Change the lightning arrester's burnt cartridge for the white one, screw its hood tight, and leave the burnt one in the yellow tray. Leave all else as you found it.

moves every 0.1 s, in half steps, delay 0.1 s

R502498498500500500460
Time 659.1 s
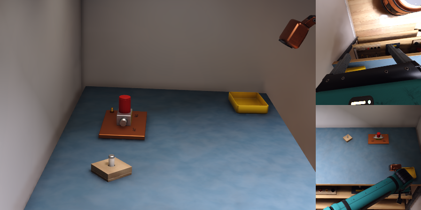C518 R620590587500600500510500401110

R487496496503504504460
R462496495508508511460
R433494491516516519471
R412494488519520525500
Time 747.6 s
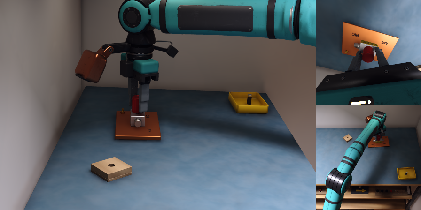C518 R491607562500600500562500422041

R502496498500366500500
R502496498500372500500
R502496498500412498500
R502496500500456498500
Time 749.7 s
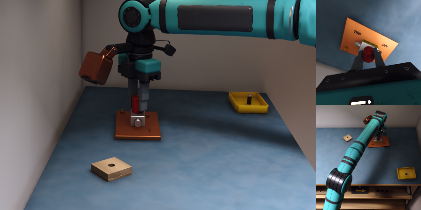C518 R491607562500600500559500419029

R502496498500636500500
R502496498500636500500
R502496498500634500500
R502496500500634500500
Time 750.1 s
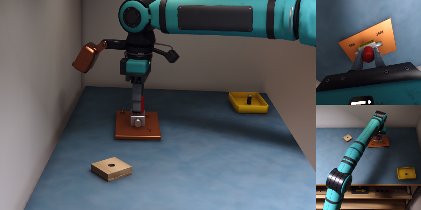C518 R491607562500600500479500402029

R502496500500636500500
R502496498500636500500
R502496498500636500500
R502496498500634500500
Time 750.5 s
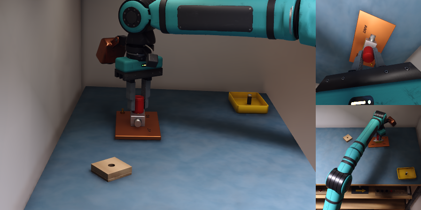C518 R491607562500600500414500450029

R502496498500636500500
R502496498500636500500
R502496498500636500500
R502496498500634500500
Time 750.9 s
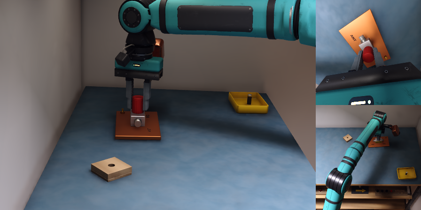C518 R491607562500600500405500530029

R502496498500634500500
R502496498500636500500
R502496498500636500500
R502496498500628500500
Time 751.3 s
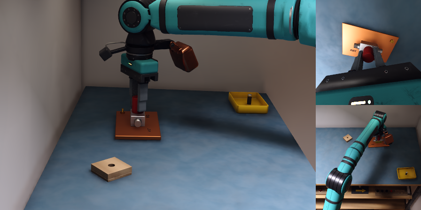C518 R491607562500600500458500591029

R502496498500588500500
R502496498500544500500
hold
hold
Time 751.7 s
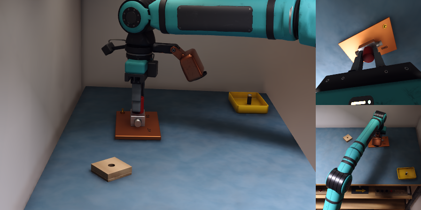C518 R491607562500600500516500599029

hold
R502496498500500500511
hold
hold
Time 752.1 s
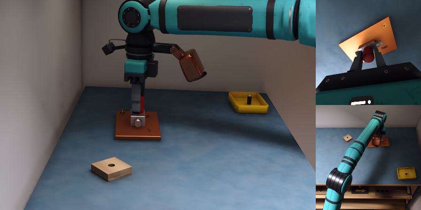C518 R491607562500600500517500599040

hold
R504496499500492500500
R504496499500454500500
R504496499500410500500
R502496500500378500500
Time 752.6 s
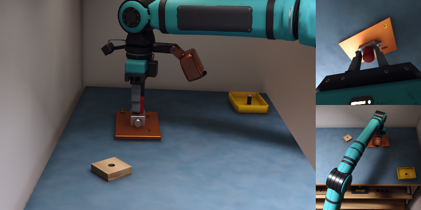C518 R491607562501600500509500600040

R502496498500368500500
R502498498500364500500
R502496498500364502500
R502496498500364502500
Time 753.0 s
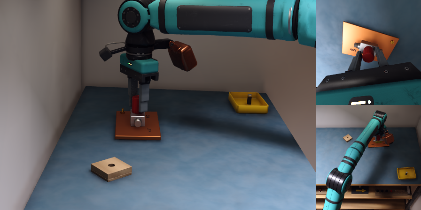C518 R491607562501600500437501578040

R502496500500364502500
R502496500500364502500
R502496500500366502500
R502496498500366502500
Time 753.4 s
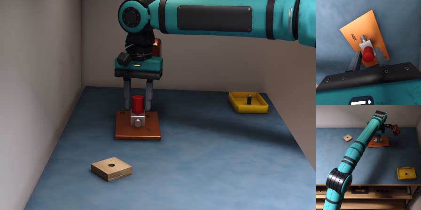C518 R491607562500600500400500505040

R504496497502366502500
R502496498500364502500
R502496500500364500500
R502498500500364500500
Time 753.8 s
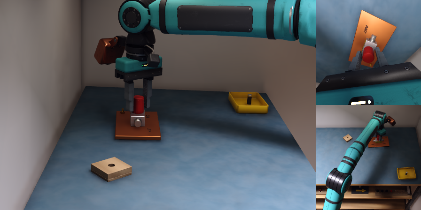C518 R491607562500600500429500430040

R502498500500366500500
R504496497500366502500
R502496498500364500500
R502496498498364500500
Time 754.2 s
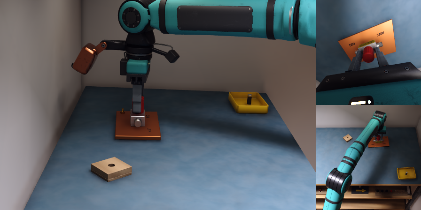C518 R491607562500600501504501400040

R502496498498364500500
R502496500498366500500
R502496500500366500500
R502496500500364500500
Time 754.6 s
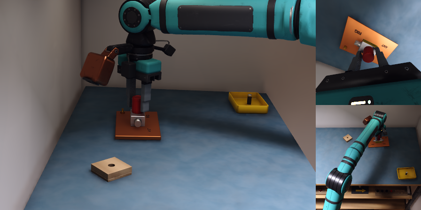C518 R491607562500600500577500437040

R502498498500372500500
R502496498500410500500
hold
hold
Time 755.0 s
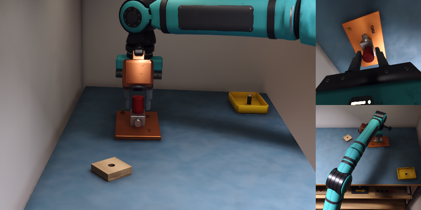C518 R491607562499600500600501507040

hold
hold
R504496499500500500460
hold
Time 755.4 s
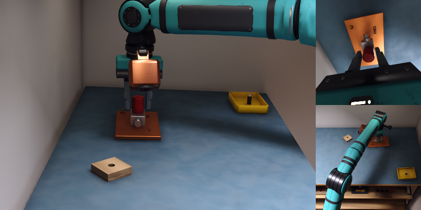C518 R491607562500600500599500512040

hold
hold
R502496498500508500500
R502496498500546500500
R502498498500588500500
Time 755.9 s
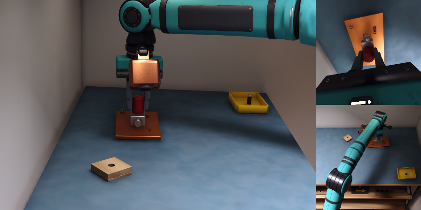C518 R491607562500600500599501512029

R502498498500618500500
R502498500500628500500
R502498500500630500500
R502498500500632500500
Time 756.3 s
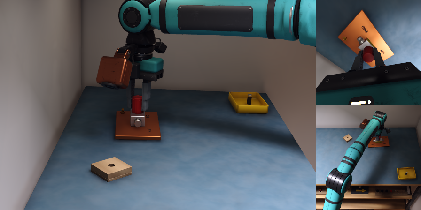C518 R491607562500600500588500452029

R502498498500632500500
R502498498500632500500
R502498498500630500500
R502498500500630500500
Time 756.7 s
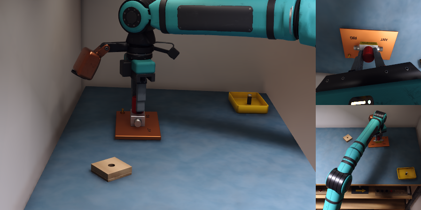C518 R491607562500600500525500403029

R502498500500632500500
R502498500500632500500
R502498500500632500500
R502496498500630500500
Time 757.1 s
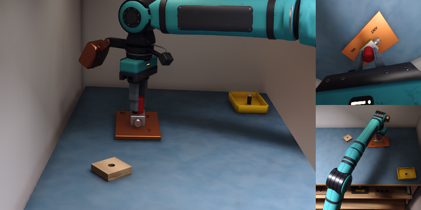C518 R491607562500600500447500415029

R502496498500632500500
R502496498500632500500
R502496500500632500500
R502498500500630500500
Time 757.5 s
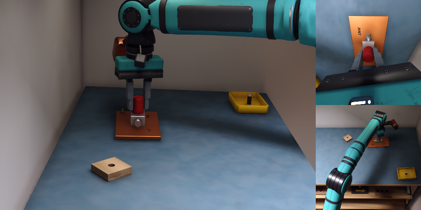C518 R491607562500600500402500480029

R502498500500630500500
R502498500500628500500
R502498500500614500500
R502498498500594500500
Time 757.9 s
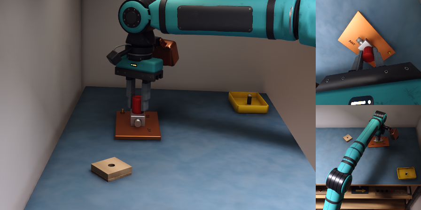C518 R491607562500600500417500556029

R502498498500574500500
R502498498500562500500
R502500500500552500500
R504500499500544500500
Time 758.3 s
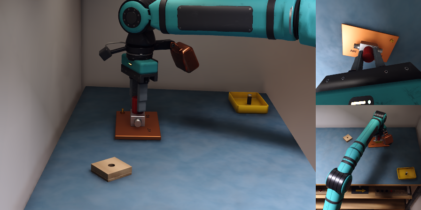C518 R491607562500600500455500589029

R504500499500528500500
hold
R502500498
hold
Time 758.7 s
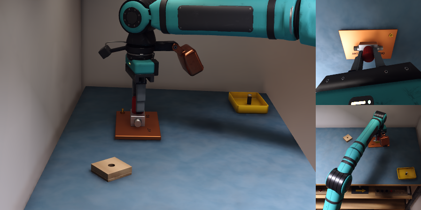C518 R491607562500600500473500596029

hold
R502500498500504500531
hold
hold
hold
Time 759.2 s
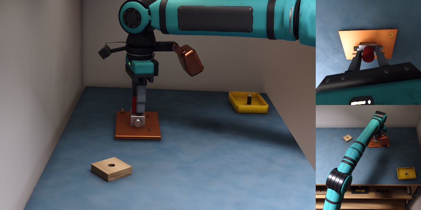C518 R491608562500600500474500596052

hold
hold
R502484500
R502464500
R504438497500500502500
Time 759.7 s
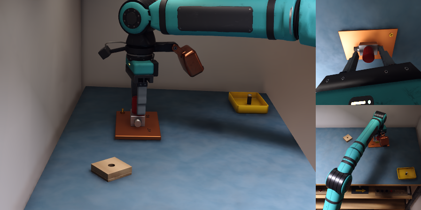C518 R491607562500600500475500597060

R506416497503500506500
R509408494507500515500
R515414493513500526500
R520424490517500533500
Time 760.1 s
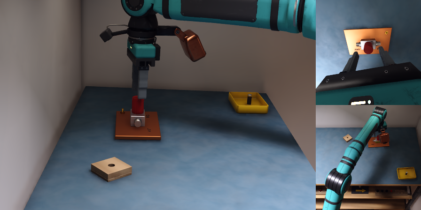C518 R492595562497600501475498597060

R522436490517500537500
R520444488518500539500
R520446490518500539500
R520448490517500537500
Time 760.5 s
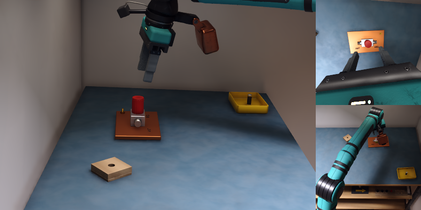C518 R495584561476596511477483596060

R519452490517500533500
R515466491513500524500
R509480494
R506490497503500506500
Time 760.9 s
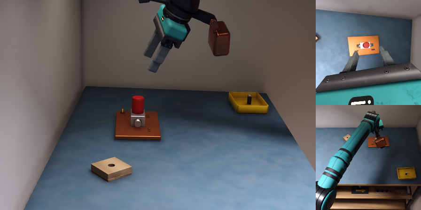C518 R498576559457588520481470593060

hold
hold
hold
hold
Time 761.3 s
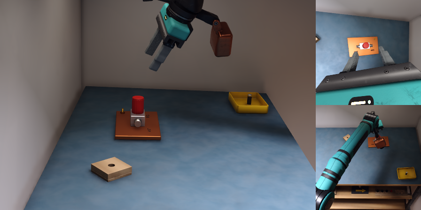C518 R498575559455587521482468593060

hold
hold
hold
hold
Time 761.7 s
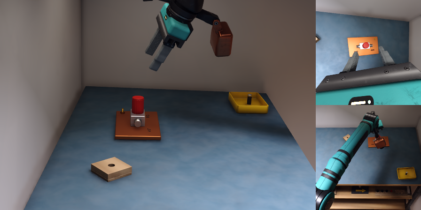C518 R498575559455587521482468593060

hold
hold
hold
hold
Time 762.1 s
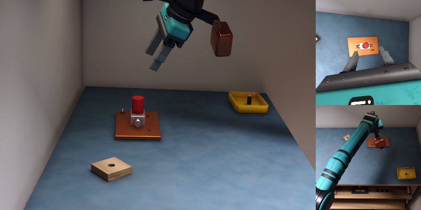C518 R498575559455587521482468593060

done
